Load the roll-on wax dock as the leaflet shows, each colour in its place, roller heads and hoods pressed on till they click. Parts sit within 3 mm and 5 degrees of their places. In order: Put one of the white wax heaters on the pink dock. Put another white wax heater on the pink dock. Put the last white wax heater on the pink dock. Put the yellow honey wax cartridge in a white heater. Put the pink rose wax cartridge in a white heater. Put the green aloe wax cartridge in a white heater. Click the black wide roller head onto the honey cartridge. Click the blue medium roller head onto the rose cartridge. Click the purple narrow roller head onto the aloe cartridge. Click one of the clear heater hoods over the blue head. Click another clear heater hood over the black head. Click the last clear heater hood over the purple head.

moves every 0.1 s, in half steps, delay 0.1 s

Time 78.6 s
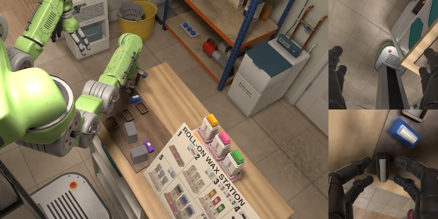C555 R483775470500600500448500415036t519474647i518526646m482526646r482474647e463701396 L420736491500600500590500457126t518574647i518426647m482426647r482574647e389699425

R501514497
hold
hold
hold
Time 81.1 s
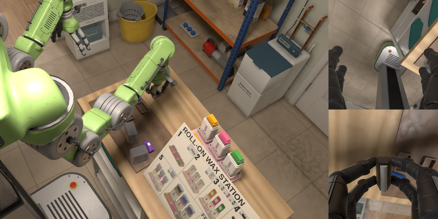C555 R516755448500600500432500427018t519484645i518518646m482517646r482483646e475701382 L420736491500600500590500457126t518574647i518426647m482426647r482574647e389699425

R588464437499516498500
R586464439497516499500
R584464438498516501500
R585464440500518500500
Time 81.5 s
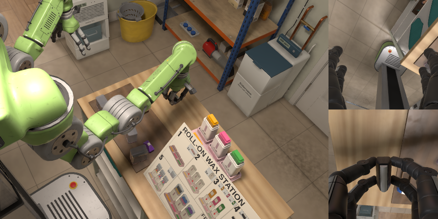C555 R534748435500600500424500435018t519484645i518518646m482517646r482483646e483697378 L420736491500600500590500457126t518574647i518426647m482426647r482574647e389699425

R585464440499516498500
R585464437499516498500
R585464437499516498500
R582474439500516500500
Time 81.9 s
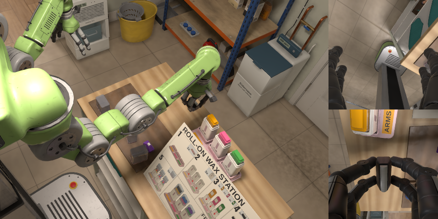C555 R552741423500600500417500444018t519484645i518518646m482517646r482483646e493691375 L420736491500600500590500457126t518574647i518426647m482426647r482574647e389699425

R575484446500514500500
R558500457499512498500
R533514474
R513518487501502497500
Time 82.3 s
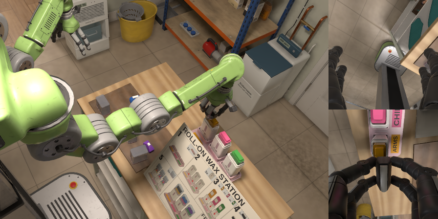C555 R568738413499600500412499453018t519484645i518518646m482517646r482483646e503686372 L420736490500600500590500457126t518574647i518426647m482426647r482574647e389699424

hold
hold
hold
hold
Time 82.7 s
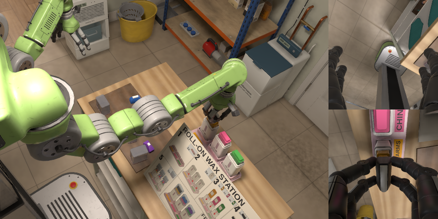C555 R570740411500600500411500454018t519484645i518518646m482517646r482483646e504687371 L420736490500600500590500457126t518574647i518426647m482426647r482574647e389699424

hold
hold
R497498499
R496498501
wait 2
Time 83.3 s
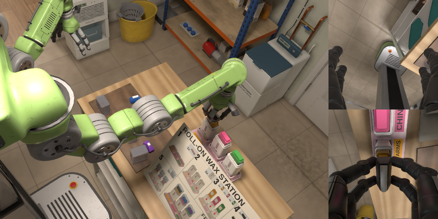C555 R569740412500600500411500454018t519484645i518518646m482517646r482483646e504687371 L420736490500600500590500457126t518574647i518426647m482426647r482574647e389699424

hold
R498510497501500502500
R499520496502498503500
R499526496
R499526498
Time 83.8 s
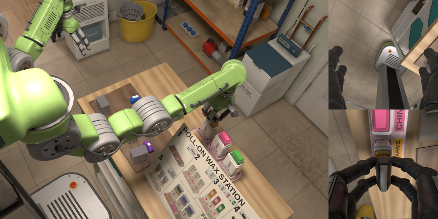C555 R569742411499600501411500454018t519484645i518518646m482517646r482483646e504688371 L420736490500600500590500457126t518574647i518426647m482426647r482574647e389699424

R496530498t499529483i500457471
R495536496
R495534496
R499524498t500530483i500458473
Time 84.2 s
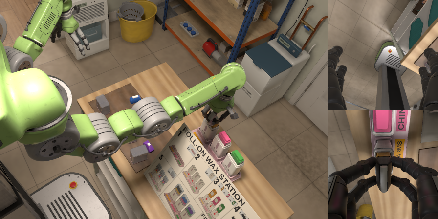C555 R569745411500600501411500453018t518484645i518518645m482517645r482483645e504689371 L419736490500600500590500457126t518574647i518426647m482426647r482574647e389699425

R496512498
R495500496
R496500498
R498500497
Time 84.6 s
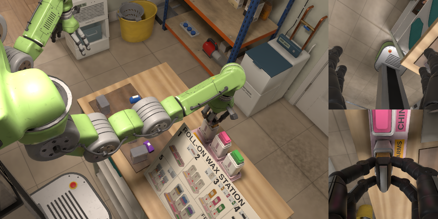C555 R570745411499600501411500453018t519484645i518518645m482517645r482483645e504689371 L420736491500600500590500457126t518574647i518426647m482426647r482574647e389700425

R495500496
hold
hold
hold
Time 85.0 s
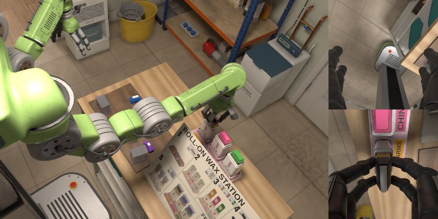C555 R569745411499600501412500453018t519484645i518518645m482517645r482483645e504689371 L420736490500600500590500457126t518574647i518426647m482426647r482574647e389699424

Rt500524488i500466482m500466482r500534481
Rt500508497i500487496m500487496r500513496
Rt500499500i500500501m500500501r500500501
Rt500499500i500501500m500501500r500499500
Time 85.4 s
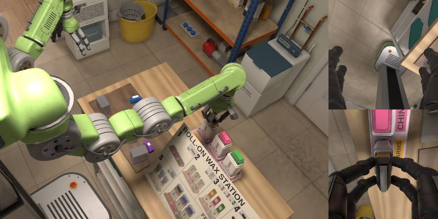C555 R570745411499600501412500453020t519483645i518518646m482518646r482483646e504689371 L420736490500600500590500457126t518574647i518426647m482426647r482574647e389699425

Rt500499500i500501500m500501500r500499500
Rt500499499i500502499m500501499r500499499
Rt500497499i500503499m500503499r500497499
hold
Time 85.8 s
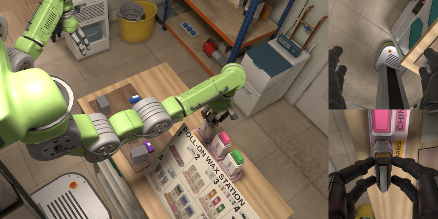C555 R569745411499600501412499453025t519480645i518521646m482520646r482480646e504689371 L420736490500600500590500457126t518574647i518426647m482426647r482574647e389699425

Rt500498500
Rt500498501i500501501m500502501r500497501
R496494498i500502501m500502501
R497480499t500498501m500502501
R499462498t500498501
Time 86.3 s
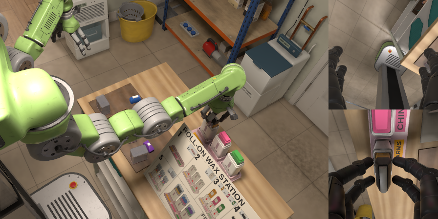C555 R569745411499600501411499453031t519477645i518523646m482523646r482477646e504689371 L420736490500600500590500457126t518574647i518426647m482426647r482574647e389699424

R497448499r500499500
R493442500t500496500i500504500m500504500r500496500
R476448511t500491500i500509500m500509500r500490500
R458462523500502500500t500487500i500514500m500514500r500486500
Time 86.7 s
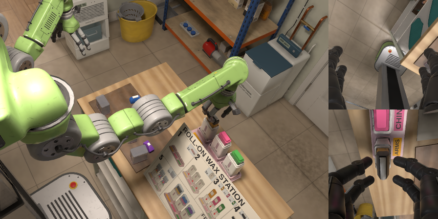C555 R569736412499600501411500453034t519475646i518525646m482525646r482475646e504685371 L420736490500600500590500457126t518574647i518426647m482426647r482574647e389699424

R431488538
R415508549498502501500
R406526554498504501500
R405534555
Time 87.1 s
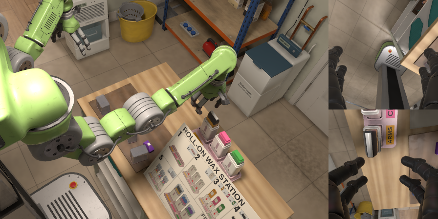C555 R557732419500600501411500455060t519462646i518538646m482538646r482462646e496687373 L420736490500600500590500457126t518574647i518426647m482426647r482574647e389699424

R405540555
R406538554500502500500
R406540554500504500500
R405540553
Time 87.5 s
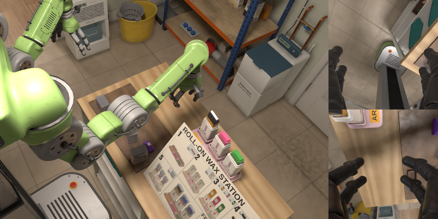C555 R538740430500600500410500456061t519462646i518538646m482538646r482462646e485695376 L420736491500600500590500457126t518574647i518426647m482426647r482574647e389699425

R405540553501502502500
R406538554501502502500
R408540553500504500500
R406540554
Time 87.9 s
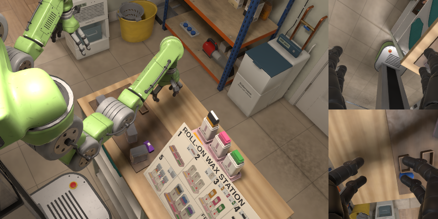C555 R518749441500600500409500458061t519462646i518538646m482538646r482462646e476702379 L420736491500600500590500457126t518574647i518426647m482426647r482574647e389699425

R407542551501502502500
R409542550501502502500
R420548545
R433550539502502499500
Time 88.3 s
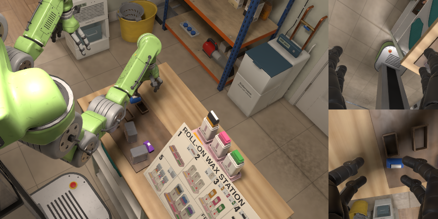C555 R499757453500600500408500460061t519462646i518538646m482538646r482462646e468706383 L420736491500600500590500457126t518574647i518426647m482426647r482574647e389699425

R455546522
R478536510503502501500
R496518501
hold
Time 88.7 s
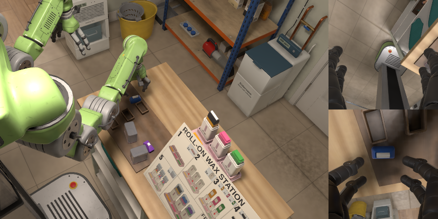C555 R489767459500600500408500461061t519462646i518538646m482538646r482462646e463709386 L420736491500600500590500457126t518574647i518426647m482426647r482574647e389699425

hold
hold
hold
hold
hold
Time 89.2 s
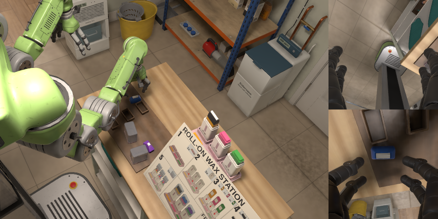C555 R489768459500600500408500462061t519462646i518538646m482538646r482462646e463709386 L420736491500600500590500457126t518574647i518426647m482426647r482574647e389699425

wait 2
R499512496
R499526496
R499538496
R501542497500500500500
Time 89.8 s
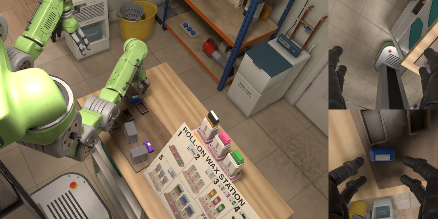C555 R489770459500600500408500462061t519462646i518538646m482538646r482462646e463710385 L420736491500600500590500457126t518574647i518426647m482426647r482574647e389699425

R499538496
R499528496
R499514496
hold
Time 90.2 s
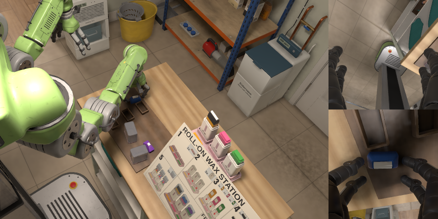C555 R489778458500600500408500462061t519462646i518538646m482538646r482462646e463711386 L420736491500600500590500457126t518574647i518426647m482426647r482574647e389699425

hold
hold
Rt500503500i500497500m500497500r500503500
Rt500508500i500492500m500492500r500508500
Rt500512500i500488500m500488500r500512500
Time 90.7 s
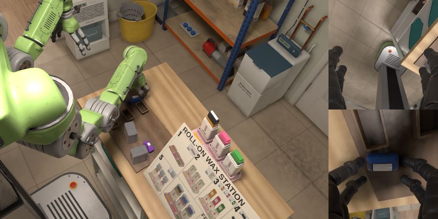C555 R489779458500600500408500462059t519463646i518537646m482537646r482463646e463712385 L420736491500600500590500457126t518574647i518426647m482426647r482574647e389699425

Rt500512500i500488500m500488500r500512500
Rt500505500i500497500m500488500r500512500
Rt500501500i500498500m500499500r500501500
Rt500514495i500479494m500484494r500516494
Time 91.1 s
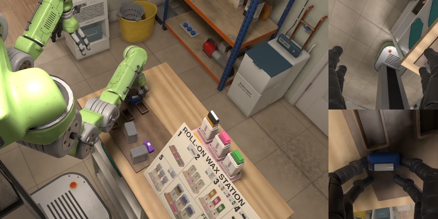C555 R489779458500600500408500462047t519470647i518533647m482524646r482476646e463711385 L420736491500600500590500457126t518574647i518426647m482426647r482574647e389699425

Rt500527489i500460484m500469484r500531484
R501496497t500536483i500450474m500459475r500541475
R502480496t500534484m500472483r500528483
R506462494500502500500t500536484i500448473m500477488r500523488
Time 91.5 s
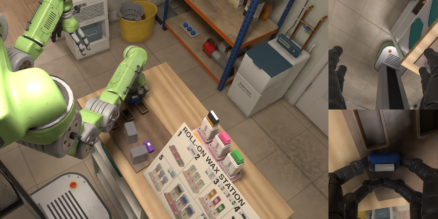C555 R489778458500600500408500462043t519473646i518532646m482505638r482495638e463712385 L420736491500600500590500457126t518574647i518426647m482426647r482574647e389699425

R521442484500508500500
R536430471500516500500r500523487
R555428459500526500500
R570434450498532501500m500477484
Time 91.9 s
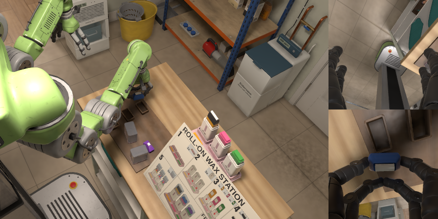C555 R494766455500600501405500469043t519473646i518532646m482505640r482495640e465710383 L420736491500600500590500457126t518574647i518426647m482426647r482574647e389699425

R581442442498538501500
R586448439498540501500
R587456436497540499500
R587458436497540499500
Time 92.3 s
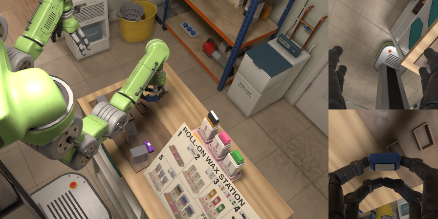C555 R511755444500600501400500495043t519473646i518532646m482505639r482495640e471708379 L420736491500600500590500457126t518574647i518426647m482426647r482574647e389699425

R587458436497540499500
R587458436500540500500
R587458436500540500500
R585460437499540498500
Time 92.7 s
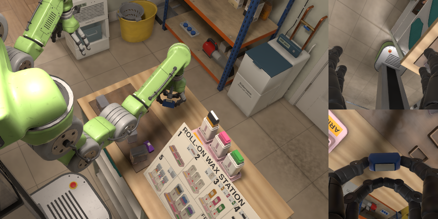C555 R529747431500600501403499523043t519473646i518532646m482505639r482495640e479705375 L420736491500600500590500457126t518574647i518426647m482426647r482574647e389699425

R586458439497540499500
R586458439497540499500
R586458439500540500500
R584460438500538500500
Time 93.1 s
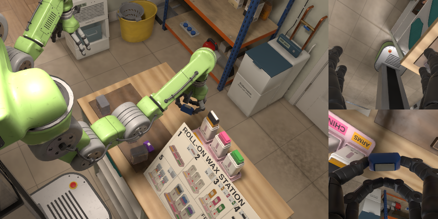C555 R547738419500600500413500550043t519473646i518532646m482505639r482495640e489699372 L420736491500600500590500457126t518574647i518426647m482426647r482574647e389699425

R585458437499540498500
R585458437499540498500
R584464438499538498500
R579474441499536498500
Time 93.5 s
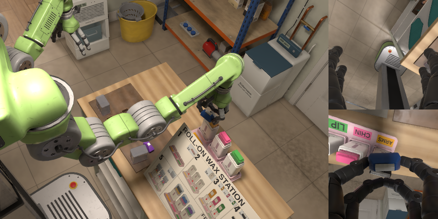C555 R565730407499600500431500572043t519473646i518532646m482505639r482495640e501691369 L420736490500600500590500457126t518574647i518426647m482426647r482574647e389699424

R570492447501534497500
R560510456502530499500
R545534466502522499500
R531550475501516497500
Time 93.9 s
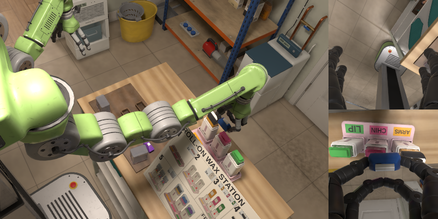C555 R580730396499600500449499586043t519473646i518532646m482505639r482495640e511686366 L420736490500600500590500457126t518574647i518426647m482426647r482574647e389700424

R515552486
R504540495
R498522501501500497500
hold
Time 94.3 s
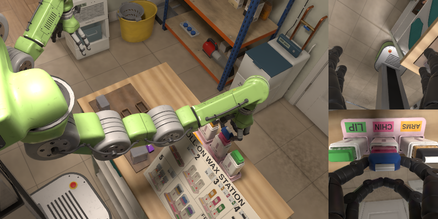C555 R584740394499600500454500589043t519473646i518532646m482505639r482495640e513688364 L420736490500600500590500457126t518574647i518426647m482426647r482574647e389699424

hold
hold
R496498498500500500500
hold
R496498498501500497500
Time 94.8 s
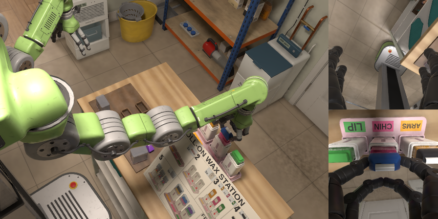C555 R583740394500600500454500589043t519473646i518532646m482505639r482495640e513689364 L420736490500600500590500457126t518574647i518426647m482426647r482574647e389699424

R496498498503500493500
R495498496504500492500
R494498494506500491500
R492504496504500492500
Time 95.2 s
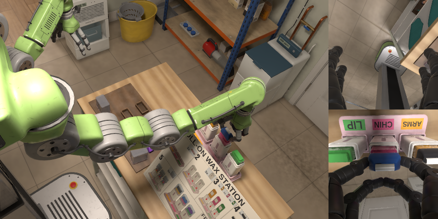C555 R583740394504600502454500589043t519473646i518532646m482505639r482495640e511692363 L420736490500600500590500457126t518574647i518426647m482426647r482574647e389699424

R493516497503500493500
R496526498
R496530498
R499524498
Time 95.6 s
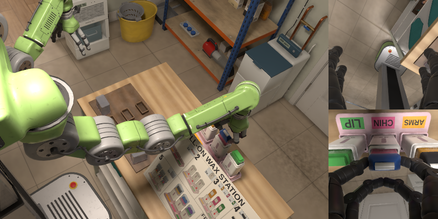C555 R583743393508600504454500589043t519473646i518532646m482505639r482495640e508697362 L420736490500600500590500457126t518574647i518426647m482426647r482574647e389699425

R496522498
R496514498
R496502498
R497496499
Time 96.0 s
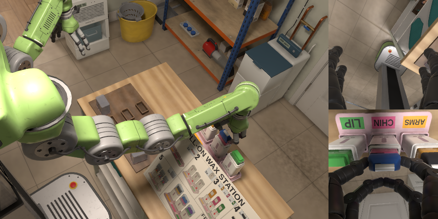C555 R583744393508600504454500589043t519473646i518532646m482505639r482495640e508697362 L419736490500600500590500457126t518574647i518426647m482426647r482574647e389700425

R497496499
R496496498
hold
hold
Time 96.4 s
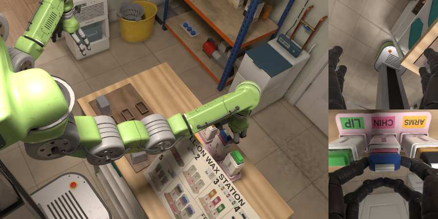C555 R583743393508600504454500589043t519473646i518532646m482505639r482495640e508697362 L420736490500600500590500457126t518574647i518426647m482426647r482574647e389699425

hold
hold
R497498499
hold
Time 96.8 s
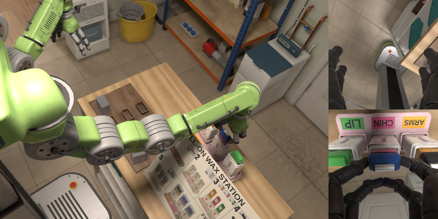C555 R583743393508600504454500589043t519473646i518532646m482505639r482495640e508697362 L420736490500600500590500457126t518574647i518426647m482426647r482574647e389699425

hold
R497506499
R497516499
R494524499
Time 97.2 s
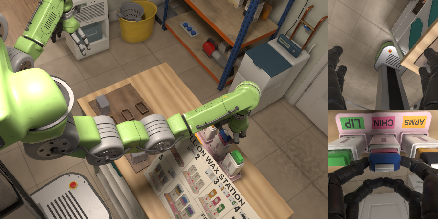C555 R583743394508600504454500589043t519473646i518532646m482505639r482495640e508697362 L420736490500600500590500457126t518574647i518426647m482426647r482574647e389699424

R494530499
R494530499
R497522499
R496506498
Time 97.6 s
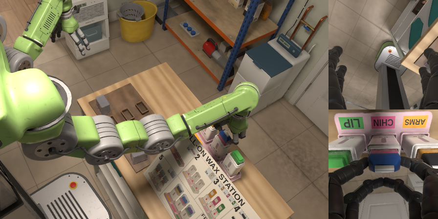C555 R583745394508600504454500589043t519473646i518531646m482505639r482495640e508697362 L419736490500600500590500457126t518574647i518426647m482426647r482574647e389699425

R494490499
R496488498
hold
hold
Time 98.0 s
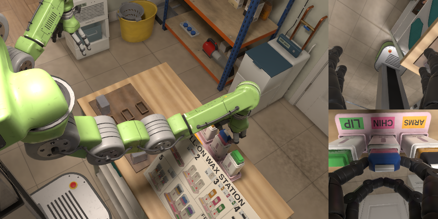C555 R583744394507600504454500589043t519473646i518531646m482505639r482495640e508697362 L420736491500600500590500457126t518574647i518426647m482426647r482574647e389700425

hold
hold
R497496499
hold
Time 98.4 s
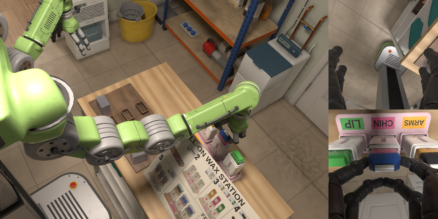C555 R582743393508600504454500589043t519473646i518531646m482505639r482495640e508697362 L420736490500600500590500457126t518574647i518426647m482426647r482574647e389699424

Rt500520494i500471491m500488493r500513493
Rt500501500i500499500m500499500r500501500
Rt500499500i500501500m500501500r500499500
Rt500499500i500501500m500501500r500499500
Rt500498500i500501500m500501500r500499500
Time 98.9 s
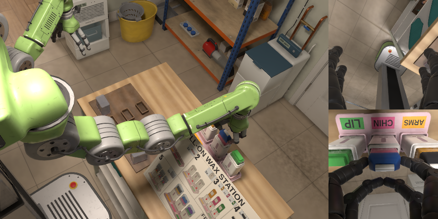C555 R583743394508600504454500589048t519471646i518534646m482507640r482493641e508697362 L420736490500600500590500457126t518574647i518426647m482426647r482574647e389699424

Rt500498500i500501500m500502500r500498500
Rt500492500i500507500m500515503r500484503
Rt500492500m500522505r500477505
Rt500495500i500504500m500522505r500478505
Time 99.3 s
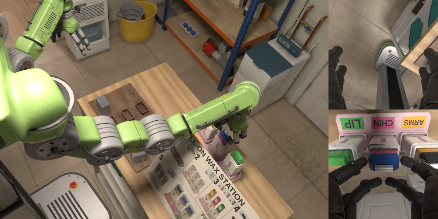C555 R583743394508600504454500589056t519465646i518537647m482514642r482486642e508697362 L420736490500600500590500457126t518574647i518426647m482426647r482574647e389699424

Rt500501500i500499500m500515503r500485503
R497490499i500497500m500508501
R497472499i500496500m500504501r500496501
R496456501i500496500
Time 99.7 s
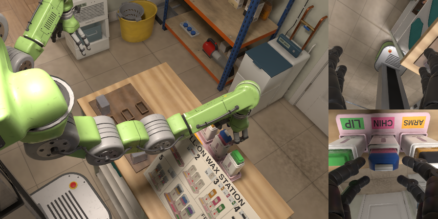C555 R583742394508600504454500589058t519464646i518538647m482533646r482467646e508697362 L420736490500600500590500457126t518574647i518426647m482426647r482574647e389699425

R493444504m500502500
R486444519t500497500i500502500m500504500r500496500
R471450540m500504500
R452468562499498503500
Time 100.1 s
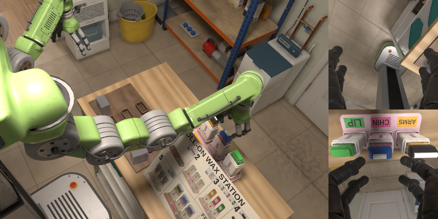C555 R581731396508600504454500589058t519463646i518536647m482536646r482464647e509693363 L420736490500600500590500457126t518574647i518426647m482426647r482574647e389699424

R435486576498496504500r500498500
R424502581498494504500
R415516575498494504500
R407524563499494503500
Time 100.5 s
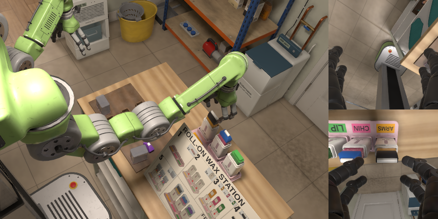C555 R568729412506600503451500587061t519462646i518538647m482538647r482462647e503693370 L420736491500600500590500457126t518574647i518426647m482426647r482574647e389699425

R402532548498494504500
R398536526498494504500
R395538507498494504500
R395540485499494506500
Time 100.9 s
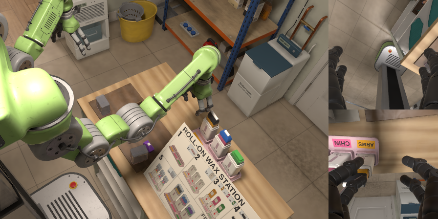C555 R547736420505600502448501585061t519462646i518538647m482538647r482462647e491701373 L420736491500600500590500457126t518574647i518426647m482426647r482574647e389699424

R398540469499494506500
R404542453498496504500
R411546441498496504500
R422554436496496505500
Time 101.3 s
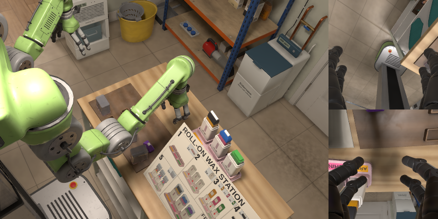C555 R527745413503600501445500583061t519462646i518538647m482538647r482462647e476710364 L420736491500600500590500457126t518574647i518426647m482426647r482574647e389699425

R431562435496496505500
R444570441498496504500
R458576451
R473570465499498503500
